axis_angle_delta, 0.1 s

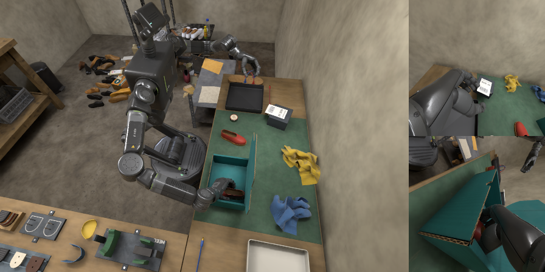R 473 -477 27, 57 3 -82, -5 100 1, 41, tips 15 15 124, 21 73 125, 4 70 125, -13 67 121, -27 68 110. L 518 137 250, 26 -74 -62, -95 -32 -2, 41, tips 15 -19 124, 21 -75 125, 4 -75 126, -12 -75 122, -27 -78 109. Base. Camera 479 -822 981, -16 56 -81, 98 19 -5

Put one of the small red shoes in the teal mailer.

right position: 0.0 0.0 0.0; gripper: 4.0; thumb: 0.0 -0.1 0.0; index: 0.0 0.1 0.0; middle: 0.0 0.1 0.0; ring: 0.0 0.1 0.0; little: 0.0 0.1 0.0
left position: -0.6 -1.9 -0.7; rotation: 0.52 -0.49 -0.70 9.4; gripper: 6.3; thumb: 0.0 1.4 0.0; index: 0.0 -1.3 0.0; middle: 0.0 -1.3 0.0; ring: 0.0 -1.3 0.0; little: 0.0 -1.3 0.0
base: 0.0 0.0 0.0
